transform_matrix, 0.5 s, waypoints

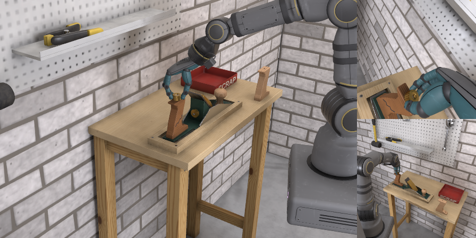R 500 -34 141, -1 -1 -100, 100 -2 -1, 18, tips 14 26 104, 20 57 106, 5 56 105. Base. Camera 247 1173 669, 18 -88 -44, -98 -22 3
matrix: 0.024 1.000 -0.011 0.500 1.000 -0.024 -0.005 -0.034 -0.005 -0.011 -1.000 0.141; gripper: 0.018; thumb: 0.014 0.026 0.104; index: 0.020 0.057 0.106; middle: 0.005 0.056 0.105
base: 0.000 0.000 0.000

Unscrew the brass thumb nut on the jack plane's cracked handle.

matrix: -0.844 0.536 -0.005 0.501 0.536 0.844 -0.002 -0.034 0.003 -0.004 -1.000 0.141; gripper: 0.003; thumb: 0.013 0.037 0.101; index: 0.019 0.049 0.104; middle: 0.005 0.051 0.103
